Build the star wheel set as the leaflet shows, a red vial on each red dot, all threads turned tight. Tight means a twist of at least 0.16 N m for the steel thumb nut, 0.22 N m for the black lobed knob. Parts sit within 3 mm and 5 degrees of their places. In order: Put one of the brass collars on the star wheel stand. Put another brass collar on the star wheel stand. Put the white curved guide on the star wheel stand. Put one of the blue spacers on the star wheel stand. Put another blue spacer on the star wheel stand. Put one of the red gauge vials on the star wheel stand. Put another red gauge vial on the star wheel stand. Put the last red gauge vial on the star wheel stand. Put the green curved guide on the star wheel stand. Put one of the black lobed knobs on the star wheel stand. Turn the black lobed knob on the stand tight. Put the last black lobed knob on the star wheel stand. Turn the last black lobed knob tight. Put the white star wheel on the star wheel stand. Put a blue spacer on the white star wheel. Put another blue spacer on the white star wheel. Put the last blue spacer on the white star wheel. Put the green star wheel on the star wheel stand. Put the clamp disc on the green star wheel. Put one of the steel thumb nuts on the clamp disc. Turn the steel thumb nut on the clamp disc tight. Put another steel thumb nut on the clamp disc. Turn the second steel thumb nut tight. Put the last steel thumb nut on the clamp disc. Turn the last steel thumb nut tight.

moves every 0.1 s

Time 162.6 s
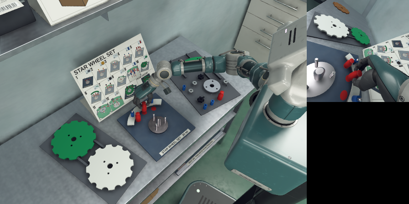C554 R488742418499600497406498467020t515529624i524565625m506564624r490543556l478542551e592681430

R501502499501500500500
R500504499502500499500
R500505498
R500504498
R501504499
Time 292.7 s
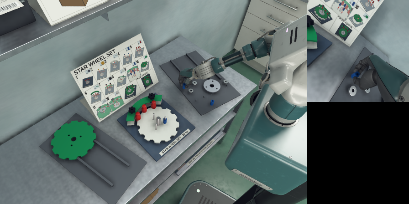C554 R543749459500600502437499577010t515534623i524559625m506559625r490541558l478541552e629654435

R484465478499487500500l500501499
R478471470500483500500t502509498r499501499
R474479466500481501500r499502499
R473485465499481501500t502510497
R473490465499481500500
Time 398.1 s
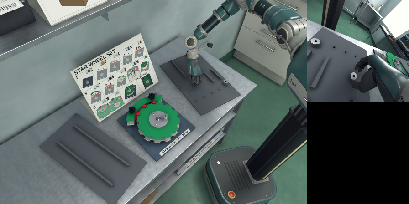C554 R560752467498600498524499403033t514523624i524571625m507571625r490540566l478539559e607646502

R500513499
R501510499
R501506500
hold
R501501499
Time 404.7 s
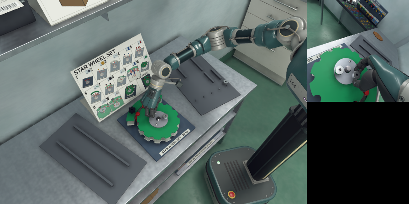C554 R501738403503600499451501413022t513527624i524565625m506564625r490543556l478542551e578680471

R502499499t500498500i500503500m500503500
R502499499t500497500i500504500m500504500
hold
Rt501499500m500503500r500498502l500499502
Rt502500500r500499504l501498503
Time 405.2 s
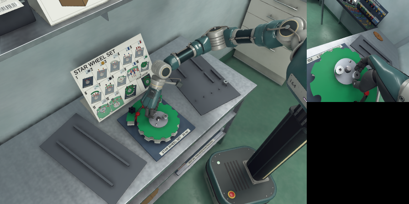C554 R501738402503600499451501413029t513525624i524569625m507569625r490542557l478541552e578680471

Rt502498500i500502500m500503500r500498507l501498505
R499499499501500501500t501497500i500503500m500503500l500499503
R496499498501499502500t501497500r500500504
R494498496r500500502l500500502
R493498496500499502500m500501500r500500502
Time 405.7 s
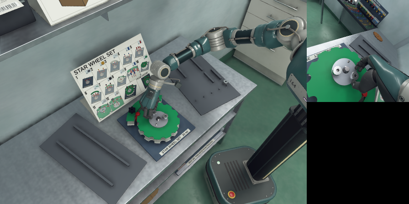C554 R499738402501600500452501412036t515521624i524572625m507572625r490541564l478539557e577680470

R494498497501499503500
R495498497r500500502l500500502
Rr500499501
hold
R501500499t501502500l501500501
Rt501503500
R502499498
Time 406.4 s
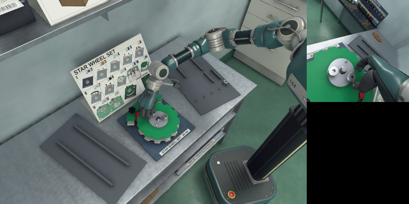C554 R497737401499600501453500412037t514520624i524572625m507572625r490540566l479539559e575681469

R507499497t501503500
R512500495
R513500491
R511499487t505504500
R506499485t506506500
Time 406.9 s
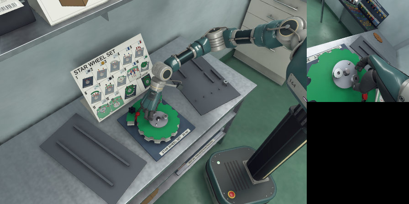C554 R500737399499600501453500412041t511516625i524572625m507572625r490540566l479539560e577681470

R501500484t507509499e495501494
R496499485499500501500t504511499
R491499487t500512498
R487499493t497510498
R486499499t496505499
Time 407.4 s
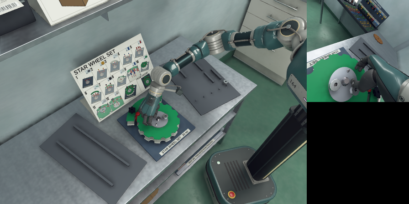C554 R498738392499600500453500412031t518526623i524572625m507572625r490540566l479539560e574682465

R489498506t497497500
R493499510t498494501
R499499512t498494501
R504500513t498492501
R509501512t498490502
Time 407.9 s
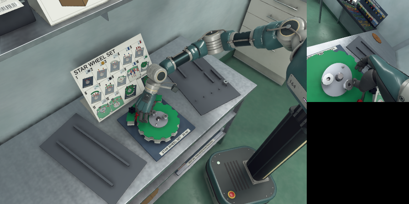C554 R494737397498600500453499412028t514529623i524572625m507573625r490540566l479539560e573681466

R512501510t500488502
R515501506t503487502
R516501501t505490501
R514500493t506495501
R509500489t504499500
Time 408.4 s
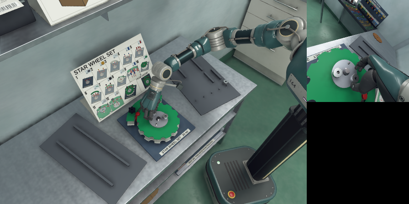C554 R500738400498600500453499412043t515515625i524572625m507572625r490540566l479539560e577681470

R504500487t502502500
R500500488t501504500
R496499487t500507500
R493499488t499510499
R488499492t497513499
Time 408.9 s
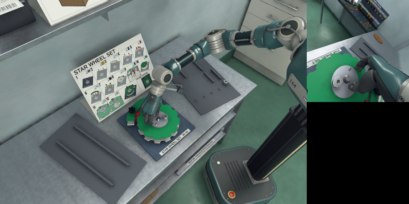C554 R500738394499600500453500412044t521513625i524572625m507572625r490540566l479539560e575682467

R485499497t494513499
R486499506t492509499
R491500512t492504499
R499499514t497499500
R504499513t499495500
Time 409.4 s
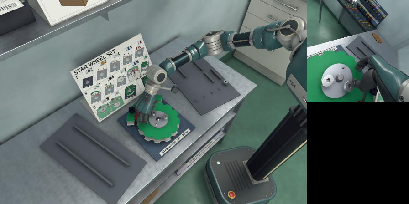C554 R494738396498600500453499412029t513528623i524572625m507573625r490540566l479539560e573682465

R508499510t501494501
R511500508t502491501
R514500504t504490502
R516500500t506491501
R515500493t508495501
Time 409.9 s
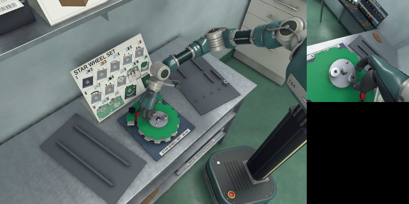C554 R499738401498600500453499412039t511518624i524572625m507573625r490540566l479539560e577681470

R510499488t507499500
R504500486t504502500
R499500486t502505500
R495499488t500506500
R492499489t498508500
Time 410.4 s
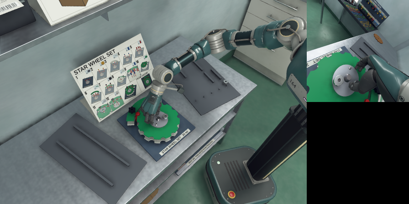C554 R500738395499600500453500412043t520515625i524572625m507573625r490540566l479539560e576682467

R489499493t496509499
R486499498t493508499
R487499506t492506499
R491499512t492502500
R498500514t495499500
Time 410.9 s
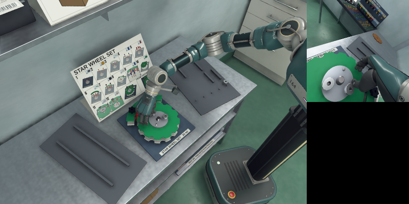C554 R494738394498600500453499412030t515527624i524572625m507573625r490540566l479539560e573682464

R504500513t497496500e503495509
R508500510t499495500
R511499508t501493501
R514500504t503492501
R515500500t505492501
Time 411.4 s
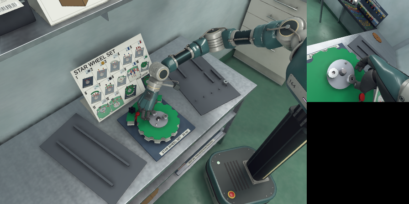C554 R497738400498600500453499412034t509523623i524572625m507573625r490540566l479539560e576680469

R514500493t507495501
R511500488t508498501
R505499486t508502501
R501499485t507505500
R496499485t504508500
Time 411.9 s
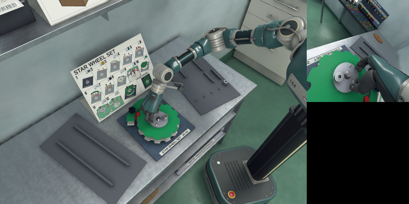C554 R501738397498600501453500412045t518512625i524572625m507573625r490540566l479539560e576681469

R492499486t501511499
R488499492t498512499
R486499497t495510499
R487499505t493507499
R491499511t493502500
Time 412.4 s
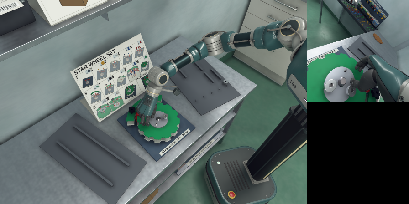C554 R495738393498600500453500412031t518526624i524572625m507573625r490540566l479539560e573682464

R498499513t495499500
R504499512t496496501
R509500510t498494501
R511500508t500491501
R514500504t502489501
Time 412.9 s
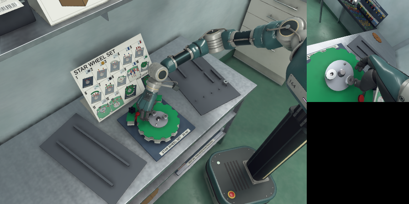C554 R496738399498600500453499412029t510529623i524572625m507573625r490540566l479539560e575681468

R516500500t505489501
R514500493t507493501
R510499488t508497501
R504499485t505501501
R500499485t505505500
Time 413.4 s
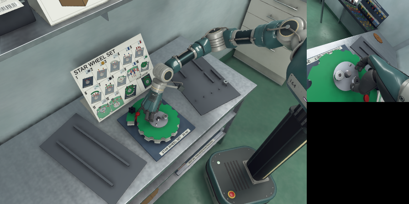C554 R501738397498600500453499412044t516513625i524572625m507573625r490540566l479539560e577681470

R496499486t502507500
R493499489t499509499
R494498493t497510499
Rt495509499
R500499500t494507499
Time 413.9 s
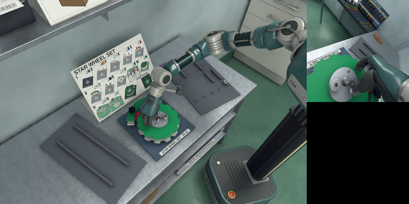C554 R499738392499600500453500412035t520522624i524572625m507573625r490540566l479539560e574682466

Rt493504499
Rt495501500
Rt496498500
R498500499t497497501
R491500500t497496501
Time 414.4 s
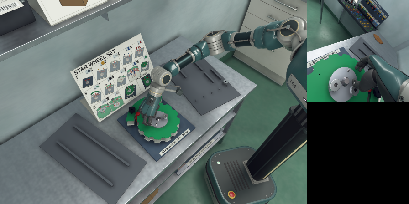C554 R499738393498600500453499412031t515527624i524572625m507573625r490540566l479539560e574682465

R488500503t497495501
R490500508t497494500
R495501512t497493500
R502500513t499494500
R507500512t501493501
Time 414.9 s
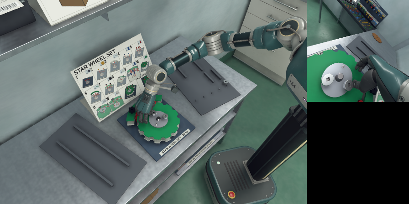C554 R494738397498600500453499412032t511525624i524572625m507573625r490540566l479539560e573682465

R510500509t502492501
R510500506t504493501
Rt505495501
Rt506498501
Rt504500500
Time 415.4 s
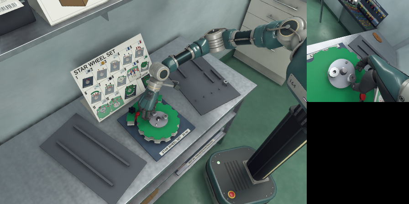C554 R497738400498600500453499412042t514516625i524572625m507573625r490540566l479539560e576681468

Rt504502500
R505499498t503504500
R510499498t503505500
R512499496t504506499
R511499491t504507499
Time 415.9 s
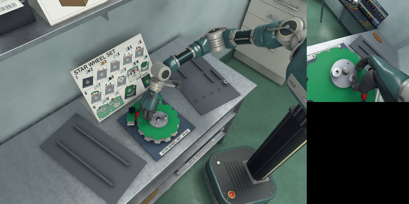C554 R499738400498600500453499412041t514516625i524572625m507573625r490540566l479539560e577681470

R507499487t505508499
R503498485t504509499
R498497484t502511499
R494497486t500512499
R489498491t497510499
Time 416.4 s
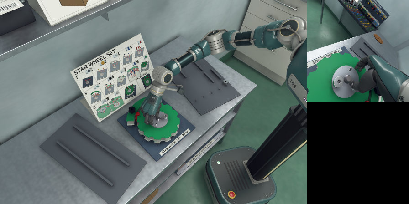C554 R500738394499600500453500412035t520522624i524572625m507573625r490540566l479539560e575683467

R487500496t496506499
R488501501t497498500
R491500507t498495501
R496499511t498494501
R502500514
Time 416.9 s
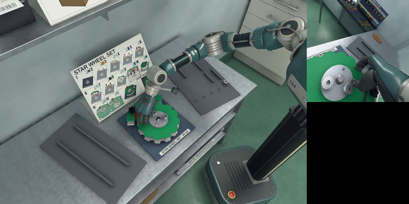C554 R494738395498600500453499412031t516526624i524572625m507573625r490540566l479539560e573682464

R506500513t499494501e504495510
R510501511t500491501
R513501508t502489501
R516501503t504489501
R516500497t507492501
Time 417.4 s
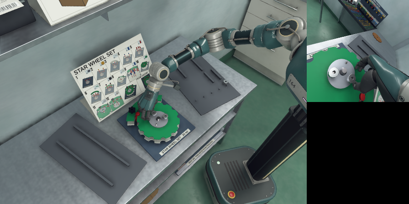C554 R497738400498600500453499412038t510519624i524572625m507573625r490540566l479539560e576681469

R513500491t508496501
R508499487t505501500
R503499486t503504500
R498498487t501506500
R494498488t499507500
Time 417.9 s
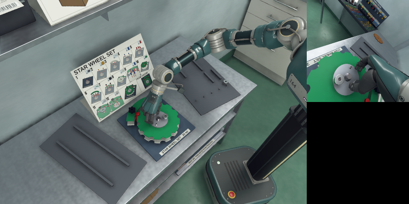C554 R501738395498600500453500412044t519513625i524572625m507573625r490540566l479539560e576682468

R490499491t497509499
R487500495t495510499
R486501502t493508499
R488500509t493504499
R495500513t495501500
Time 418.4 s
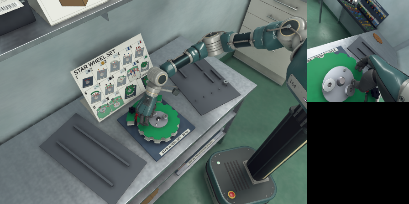C554 R495738393499600500453499412031t516526624i524572625m507573625r490540566l479539560e572682463

R502499514
R507500511t499497501
R509500509t501494501
R512500507t503491501
R515500503t504490501
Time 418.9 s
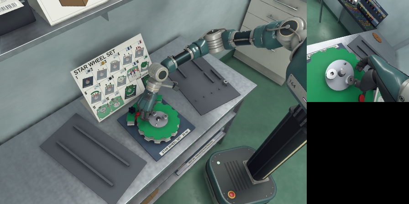C554 R496738399498600500453499412028t509530623i524572625m507573625r490540566l479539560e575681468

R516500503t506487502
R515500506t510484503
R513501507500497499500t514482503m500499500
R511503505500492498500t516481503
R503500500500487500500t507495501
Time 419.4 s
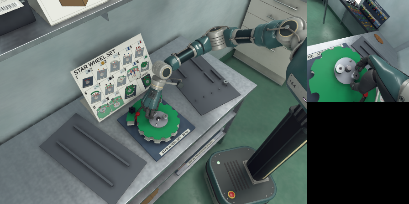C554 R501738403498600500458499409042t518515625i524572625m507572625r490540566l479539560e578680472

R499500498500485500500t498505500
R500501498500484500500t495508500
R501499499500483500500
R502499500500484500500
R502499500500487500500
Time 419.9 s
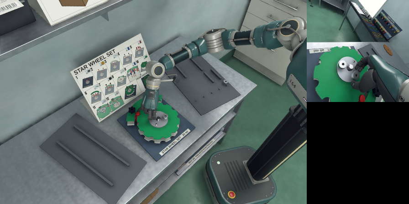C554 R501739402498600499486499401036t515521625i524572625m507572625r490540566l479539560e574681467

R502499499500492500500
R501499499
hold
hold
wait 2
R502500501501500500500
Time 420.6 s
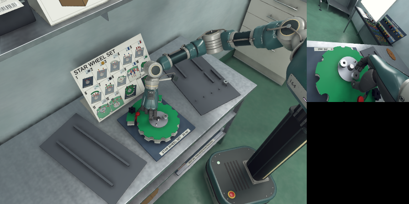C554 R501739402498600499493499400035t515521625i524572625m507572625r490540566l479539560e572681465

Rt500504499i500498500m500497500
R502500501t500509499i500492500m500492500
Rt500506500i500494500m500495500
Rt501510498i499496499m500496498r500500499l500500499
Rt502523492i498491497m499491496r500500497l500500497
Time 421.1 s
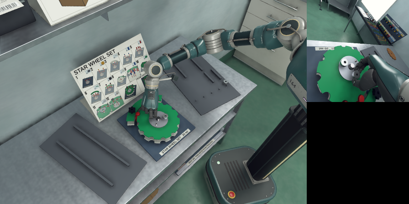C554 R501739403498600500493500400021t515529624i523565625m506565624r490540565l479539559e573680465

Rt504534485i498485495m499485494
R501499498500501500500t504533485i498484495m499486494r500500497l501500497
R501499498500508500500t505535483i498482494m499484493r500500497
R501499498500516501500r500500497l501501498
R502499498500520501500m500485493r500500497l500500498
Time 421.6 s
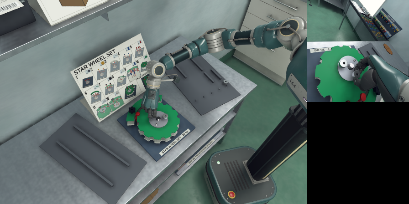C554 R501739403498600500478500402016t512532623i524563624m505563624r490540560l479540555e575681468

R501499498500520500500t508535483r500500497l500500498e508497512
R501499498500521500500
R501499498500521500500t512535482i496485494m499484492r500501498l500501498
R501499499500521501500
R500498499500520501500t516535483i496486494
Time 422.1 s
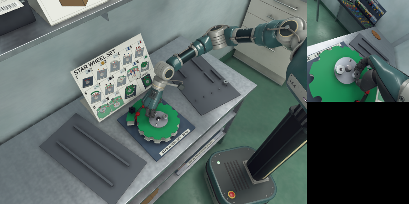C554 R501739403499600500445500417014t506533622i524563624m506563623r491540557l479541552e579680473

R501498498500520500500t517534483r499501499l500501499
R501498498500521500500
R501498498500521501500t519535482i497484493r499501499
R501498498501520501500
R500498498501513500500t520535482i496483493r500502499
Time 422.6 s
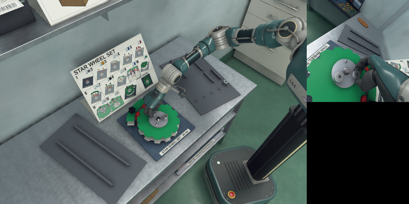C554 R501739403499600501420500440014t506533622i525563624m506563623r490542556l478542551e582682474

R500498498500506500500
Rt522535481
Rt520533482i497481493m499490496
Rt514523490i498485495m500497499
Rt504507498i500494498m500505503
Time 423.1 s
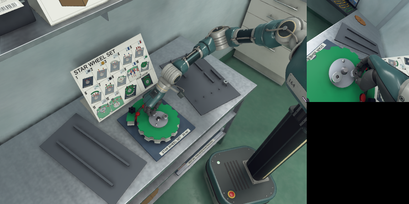C554 R500739405498600501418499443007t510537621i522565625m506551619r490543556l478542551e582682474

Rt498498500i500499499m501507503
Rt499498500i500500499m501508503
Rt500498500i500501500m501508503
Rt501498500i500501500m501509502
Rt502492501i500505501m501513504r500499501l500499501
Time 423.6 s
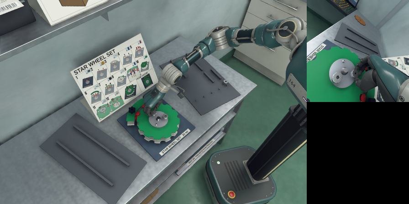C554 R500739404499600501418499443014t508533622i523568624m506556620r490543556l478542551e582682474

Rt505488502i500508501m501518505r500499502l500499504
Rt507488503i501506501m500518505r500498506l500499503
Rt507493502i501501500m500506502r500499504l501499505
Rt503499501i501498500m500499501l501499504
R501500501500496500500t500502500i500497500m500496500r500498503l501499504
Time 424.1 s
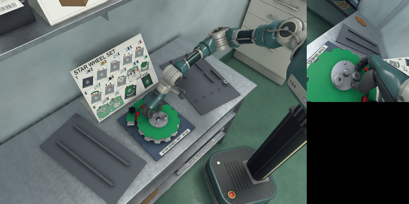C554 R501739402499600501418499442037t516520625i524572625m507572626r490541561l479540557e582683473

R501500500500492500500t499503500r500498503
R501499499500488500500r500499503
R501499499500484500500l500500501
R501498499500483500500r500501501
R501499499500483500500r500501501
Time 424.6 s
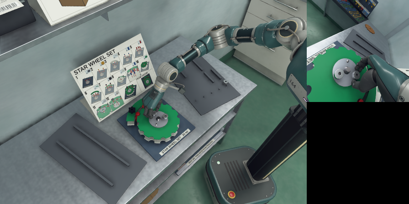C554 R501739403499600501436500423033t515523625i524571625m506571625r490540565l479539560e580680474

R501499499500483500500r500501501
R501499499500483500500
R501499499500483500500r500500501
R501499499500485500500
R501499499500489501500
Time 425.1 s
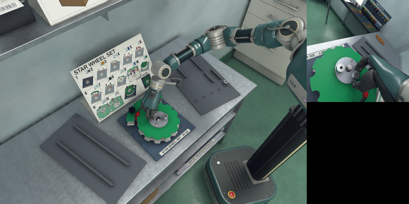C554 R501739402499600500461499408033t515523625i524571625m506571625r490540566l479539560e577679472

R501499500500493501500
hold
hold
hold
Rt500506500i500494500m500494500
Rt500511500i500489500m500490500
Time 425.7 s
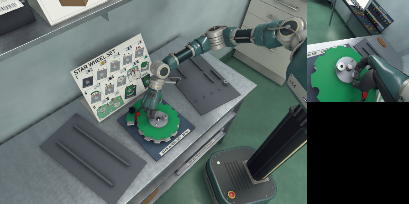C554 R501739403498600500465499407027t515526625i524568626m506567626r490540566l479539560e577679471

Rt501511498i499495499m500495499r500500499l500500499
Rt502524491i498490496m499490495r500500497l500500497
Rt505537482i498484493m499485492l501500497
Rt505538481i498481493m499484492r500500497
R501498497500504500500t506538481i497480492m499483492r500500497l501501498
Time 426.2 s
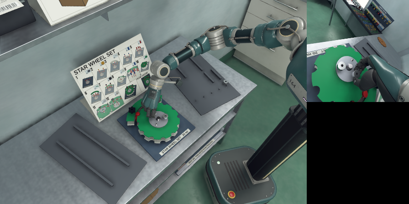C554 R501739403498600500464499407016t513532623i524564625m506562624r490540563l479539557e577679471

R502498497500512500500i496479492m499482492r500500497l501501498
R502498498500518500500m500483492r500500497l500500498
R501498498500520500500t510538481r500500497l500500498
R501499499500521500500t512537482i498481493l500500498
R501498499500521500500t513536483i498483494r500501498l500501498
